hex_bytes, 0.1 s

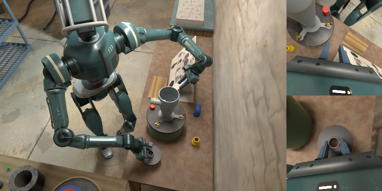R 24 1121 469, 53 85 6, 12 0 -99, 34. L 213 947 829, -55 83 -8, -15 0 99, 29. Base. Camera 1198, -1 78 62, 100 1 0

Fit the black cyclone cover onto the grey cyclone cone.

800800800800800800FFD800800800800800800BBE81E7C282E
